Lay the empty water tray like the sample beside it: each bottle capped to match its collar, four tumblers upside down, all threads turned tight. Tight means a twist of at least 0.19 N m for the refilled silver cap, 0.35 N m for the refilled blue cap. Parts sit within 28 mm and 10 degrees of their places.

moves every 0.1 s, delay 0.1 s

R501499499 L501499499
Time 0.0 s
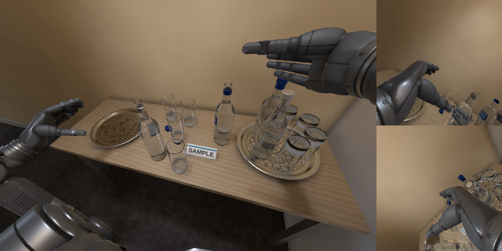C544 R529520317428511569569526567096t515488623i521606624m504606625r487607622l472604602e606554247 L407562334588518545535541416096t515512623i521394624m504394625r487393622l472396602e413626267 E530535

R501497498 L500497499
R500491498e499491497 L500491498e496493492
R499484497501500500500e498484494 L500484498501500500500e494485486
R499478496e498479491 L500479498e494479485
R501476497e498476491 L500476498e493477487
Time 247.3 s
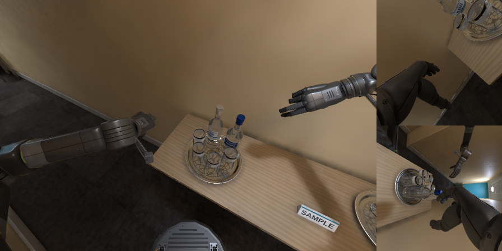C548 R592585347481582554406500466056t515511624i523582626m506583626r490541566l479539560e630556257 L449610343455582536438500422092t515507624i521400626m504400625r488399622l472400604e380575286 E500547

hold
hold
hold
hold
hold
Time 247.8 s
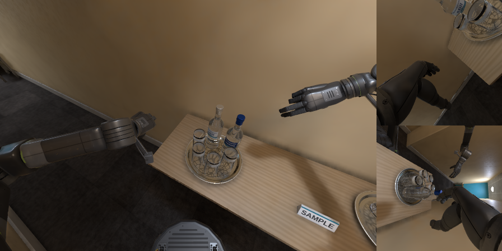C548 R592585347481582554406500466056t515511624i523582626m506583626r490541566l479539560e630556257 L449610343455582536438500422092t515507624i521400626m504400625r488399622l472400604e380575286 E500547

done
